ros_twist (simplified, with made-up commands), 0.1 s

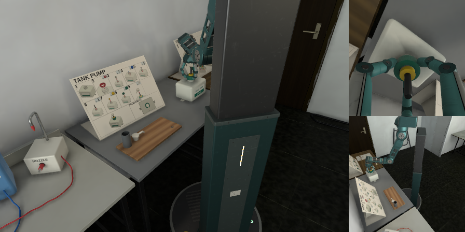R 535 6 135, 0 1 -100, -70 71 1, 47, tips 0 -31 152, 28 16 152, -28 16 152. Base. Camera -737 350 692, 83 -15 -54, -20 -98 -3

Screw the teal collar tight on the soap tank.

twist: {linear: {x: -0.004, y: 0.006, z: -0.003}, angular: {x: 0.05, y: -0.05, z: -1.88}}
gripper: {position: 0.032}
thumb: {thumb_x: 0.000, thumb_y: 0.000, thumb_z: 0.000}
index: {index_x: 0.000, index_y: 0.000, index_z: 0.000}
middle: {middle_x: 0.000, middle_y: 0.000, middle_z: 0.000}
cmd_vel: {linear: {x: 0.000, y: 0.000}, angular: {z: 0.00}}
